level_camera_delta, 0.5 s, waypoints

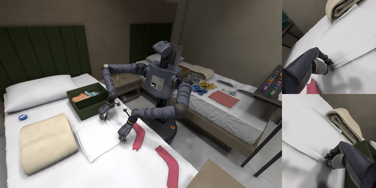R -253 841 824, 0 100 -3, -72 -2 -69, 0, tips 13 39 125, 22 51 126, 3 52 126, -12 47 122, -28 49 109. L -79 842 642, -3 100 -3, 71 4 70, 0, tips 18 -40 125, 23 -53 127, 8 -52 126, -13 -47 122, -28 -49 110. Base. Camera 1437, 4 56 83, 100 -7 0

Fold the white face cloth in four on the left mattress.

R503477500500498503500t508542475i496475487m502487493r500500500l500500500 L495475497500512499500t503457475i495528486m497512493r500500500l500500500 B500500500
